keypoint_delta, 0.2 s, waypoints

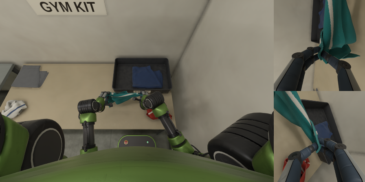R 35 746 336, -15 65 74, 31 -68 66, 0, tips 0 -7 143, 12 2 145, -12 0 145. L -206 741 335, 19 52 83, 0 85 -53, 0, tips 0 11 146, 12 -5 147, -12 -4 147. Base. Head 0 64. Camera 1028, 0 90 44, 100 0 0

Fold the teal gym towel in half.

R509476507493489511489478514t500527482i500479488m500478487 L487470513508497502508496501t500467479i500525485m500527484 B500500500
